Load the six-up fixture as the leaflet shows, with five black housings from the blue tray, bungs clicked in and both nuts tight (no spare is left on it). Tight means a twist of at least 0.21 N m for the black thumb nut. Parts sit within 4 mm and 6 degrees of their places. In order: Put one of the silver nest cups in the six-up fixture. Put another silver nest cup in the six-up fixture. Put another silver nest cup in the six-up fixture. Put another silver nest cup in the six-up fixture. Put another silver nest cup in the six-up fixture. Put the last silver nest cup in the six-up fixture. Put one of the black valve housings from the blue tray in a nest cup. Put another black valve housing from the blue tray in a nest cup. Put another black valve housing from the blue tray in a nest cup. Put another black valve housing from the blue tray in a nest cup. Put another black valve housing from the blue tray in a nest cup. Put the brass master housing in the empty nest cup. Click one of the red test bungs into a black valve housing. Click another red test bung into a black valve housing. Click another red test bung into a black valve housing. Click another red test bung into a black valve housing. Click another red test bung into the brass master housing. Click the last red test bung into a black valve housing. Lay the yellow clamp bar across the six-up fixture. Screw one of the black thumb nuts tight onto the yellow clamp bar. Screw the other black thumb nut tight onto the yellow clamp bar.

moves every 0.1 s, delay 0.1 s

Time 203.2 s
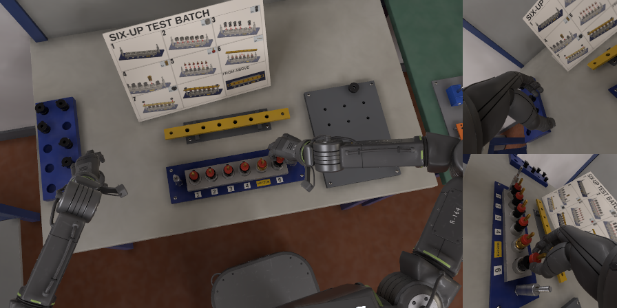C575 R533771318500600500414500550015t512524604i520551606m505552605r491536547l482535543e624701297 L421747303500600500530500405052t512493604i520428605m505428605r492466555l482467550e408702207

Ri499495498
hold
Rt501513496i499494498m500494498
R501501500t502517495i498492498m499492497
R501503500t502518494i498491497
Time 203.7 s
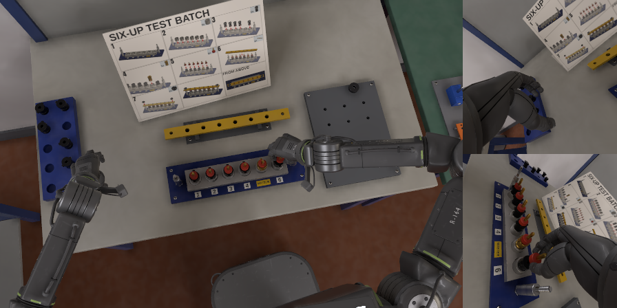C575 R533771318500600500414500550015t512524604i520552605m506552605r491536547l482535543e624701297 L421747303500600500530500405052t512493604i520428605m505428605r492466555l482467550e408702207

R500505500m499491496
R500507500t502516495
R500507500m500492496
R501507500
R501507499t501515495i499492497m501493497
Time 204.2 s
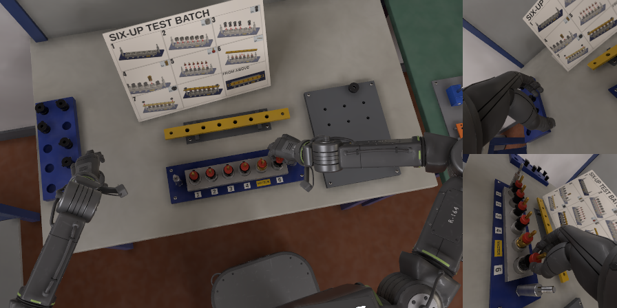C575 R533773318500600500414500550015t513524604i520551605m504552605r491536547l482535543e623702297 L421747303500600500530500405052t512493604i520428605m505428605r492466555l482467550e408702207

R501507499
R501507499t501514496
Rt501516495
Rt502519494i498492498m499492497
hold
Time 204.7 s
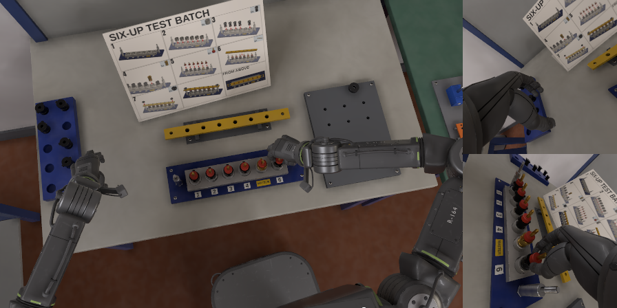C575 R533774318500600500414500550015t512524604i520551605m506552605r491536547l482535543e623703297 L421746303500600500530500405052t512493604i520428605m505428605r492466555l482467550e408702207

Rt502520493i498491497
Rt502518494
hold
R501505500t502517495i498492497
R501507500
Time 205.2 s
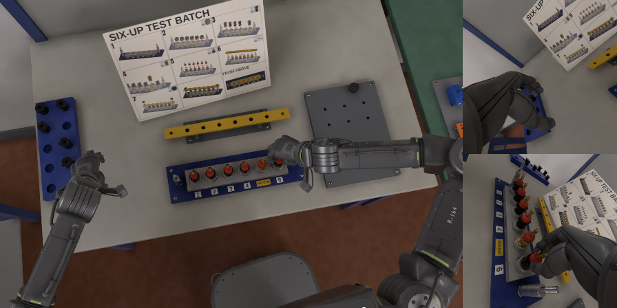C575 R533775318500600500414500550014t512525604i520551605m505552605r491536547l482535543e623703297 L421747303500600500530500405052t512493604i520428605m505428605r492466555l482467550e408702208

R501509500
R502510499
R502509499
R502508499t502519494i499491497
Rt502520493m500492497
